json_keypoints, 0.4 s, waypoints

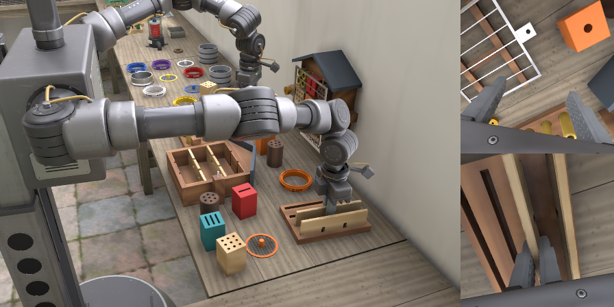R 683 -235 844, 0 0 -100, 2 -100 0, 7. L 599 263 948, 0 0 -100, -61 -79 0, 76. Base. Camera 231 -1013 1585, 19 82 -54, 97 -23 0
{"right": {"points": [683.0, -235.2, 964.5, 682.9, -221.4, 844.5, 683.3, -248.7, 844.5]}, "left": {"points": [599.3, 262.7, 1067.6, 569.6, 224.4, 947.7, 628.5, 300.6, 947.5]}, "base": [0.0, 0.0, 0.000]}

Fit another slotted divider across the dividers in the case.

{"right": {"points": [676.9, -228.3, 1056.6, 676.9, -217.9, 936.7, 677.3, -238.2, 936.6]}, "left": {"points": [599.1, 262.7, 1067.7, 569.5, 224.5, 947.9, 628.3, 300.7, 947.6]}}
